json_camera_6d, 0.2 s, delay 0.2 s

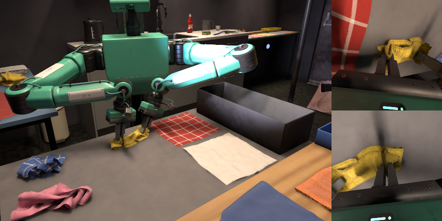R -191 110 1016, -13 94 31, -82 8 -57, 6. L -97 88 1095, -35 94 2, -63 -22 -74, 6. Base. Camera 534, -2 -92 -40
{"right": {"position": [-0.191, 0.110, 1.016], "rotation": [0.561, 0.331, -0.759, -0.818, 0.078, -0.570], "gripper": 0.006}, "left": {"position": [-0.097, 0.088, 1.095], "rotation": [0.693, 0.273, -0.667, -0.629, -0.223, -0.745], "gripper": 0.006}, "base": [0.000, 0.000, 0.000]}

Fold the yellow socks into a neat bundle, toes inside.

{"right": {"position": [-0.191, 0.110, 1.016], "rotation": [0.561, 0.331, -0.759, -0.817, 0.079, -0.571], "gripper": 0.028}, "left": {"position": [-0.097, 0.089, 1.095], "rotation": [0.693, 0.273, -0.667, -0.629, -0.223, -0.745], "gripper": 0.006}, "base": [0.000, 0.000, 0.000]}
